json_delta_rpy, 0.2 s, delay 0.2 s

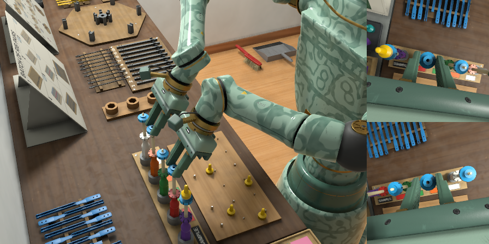R 627 -43 977, 50 0 -87, 0 -100 0, 28. L 627 108 976, 50 0 -87, 1 -100 1, 29. Base. Camera 864 734 1706, -29 -69 -66, -92 38 0

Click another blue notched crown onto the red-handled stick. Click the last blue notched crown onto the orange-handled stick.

{"right": {"position": {"x": -0.2, "y": 0.2, "z": -3.4}, "grip": 0.00}, "left": {"position": {"x": -0.3, "y": -0.3, "z": -3.3}, "grip": 0.00}}
